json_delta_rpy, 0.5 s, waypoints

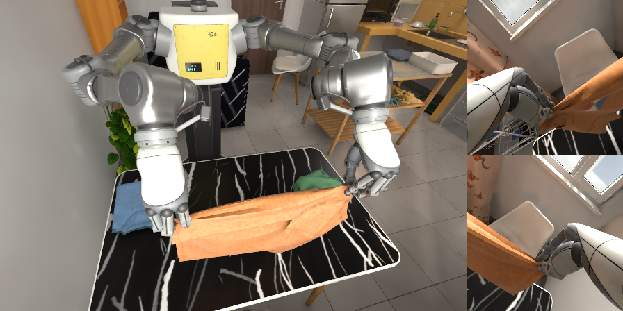R 859 -144 1093, 0 -1 -100, 100 -1 0, 0, tips 17 43 134, 26 56 136, 2 54 135, -11 49 130. L 860 228 1092, 0 0 -100, -100 0 0, 0, tips 16 -38 135, 26 -53 135, 8 -55 137, -11 -51 132. Base. Camera 1094 -113 1461, -71 20 -67, 23 97 4

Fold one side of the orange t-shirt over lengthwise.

{"right": {"position": {"x": -40.0, "y": 0.3, "z": -26.5}, "rotation": {"roll": 0.4, "pitch": 0.3, "yaw": 0.0}, "thumb": {"thumb_x": 6.4, "thumb_y": 44.6, "thumb_z": -27.1}, "index": {"index_x": -7.3, "index_y": -26.1, "index_z": -14.1}, "middle": {"middle_x": 3.9, "middle_y": -12.7, "middle_z": -7.5}, "ring": {"ring_x": 0.3, "ring_y": 2.6, "ring_z": 1.4}}, "left": {"position": {"x": -39.2, "y": 0.3, "z": -25.7}, "rotation": {"roll": -0.2, "pitch": 0.4, "yaw": 0.0}, "thumb": {"thumb_x": 6.9, "thumb_y": -48.5, "thumb_z": -27.0}, "index": {"index_x": -8.8, "index_y": 26.1, "index_z": -14.1}, "middle": {"middle_x": -3.3, "middle_y": 17.2, "middle_z": -9.8}, "ring": {"ring_x": 0.0, "ring_y": -0.5, "ring_z": 0.0}}, "base": {"forward": -0.1, "left": -0.2, "turn_left": 0.0}}
